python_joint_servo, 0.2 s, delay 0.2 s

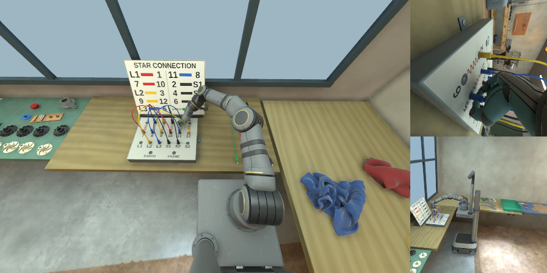R joints 4 72 47 55 10 75 -163, 505 306 50, 19 67 -72, -96 27 0, 2, tips 13 28 91, 15 46 92, 6 39 52. Torso joints 525. Base. Head 0 57. Camera 9 159 664, 54 0 -84, 0 -100 0
arm.servo_j([0.070, 1.263, 0.815, 0.955, 0.171, 1.310, -2.851])
arm.gripper.move(0.002)
arm.move_thumb(0.013, 0.028, 0.091)
arm.move_index(0.015, 0.046, 0.092)
arm.move_middle(0.006, 0.039, 0.052)
torso.move(0.525)
base.move(0.000, 0.000, 0.000)
head.move(-0.002, 0.999)

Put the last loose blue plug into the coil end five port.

arm.servo_j([0.084, 1.246, 0.817, 0.973, 0.172, 1.311, -2.850])
arm.gripper.move(0.016)
arm.move_thumb(0.014, 0.020, 0.090)
arm.move_index(0.014, 0.059, 0.091)
arm.move_middle(0.005, 0.037, 0.065)
head.move(-0.003, 0.999)
